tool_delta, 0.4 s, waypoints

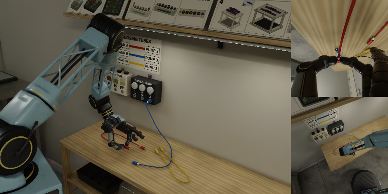R -67 737 1161, 53 78 -32, 63 -11 77, 7, tips 0 -18 159, 30 99 174, 0 12 161, -30 100 174. Base. Camera 1632, 2 37 93, 100 -5 0

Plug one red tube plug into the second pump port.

R495502493500500500493t500508495i500496502m500487493r500495502 B500500500
